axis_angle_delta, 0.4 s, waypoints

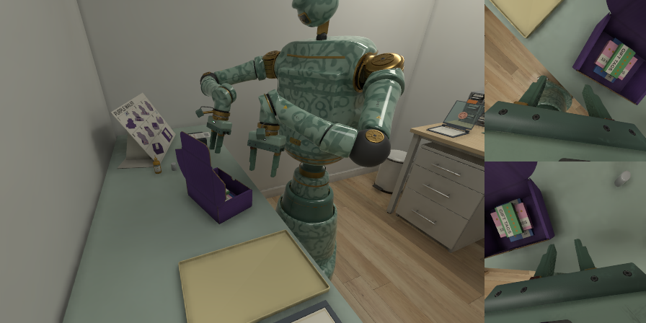R 450 -159 936, 26 -1 -97, -2 -100 0, 35. L 423 100 943, 19 7 -98, 33 -94 0, 68. Base. Camera 864 581 1314, -53 -71 -46, -80 60 -1

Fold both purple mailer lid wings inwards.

right position: 1.3 -0.1 2.0; rotation: -0.16 0.17 0.97 15.4; gripper: 3.1
left position: 1.2 0.7 1.5; rotation: 0.10 0.10 -0.99 15.2; gripper: 3.0
base: 0.0 0.0 0.0
